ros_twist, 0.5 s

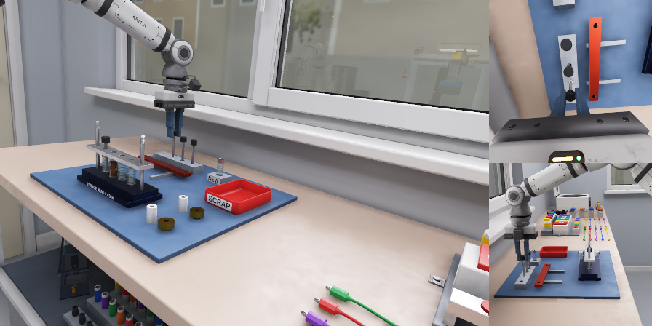R 692 -128 106, 1 0 -100, -100 2 -1, 17. Base. Camera 68 -847 284, 78 57 -26, 61 -79 10

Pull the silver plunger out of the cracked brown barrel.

twist: {linear: {x: -0.002, y: -0.001, z: -0.016}, angular: {x: 0.00, y: 0.00, z: 0.00}}
gripper: {position: 0.011}
cmd_vel: {linear: {x: 0.000, y: 0.000}, angular: {z: 0.000}}
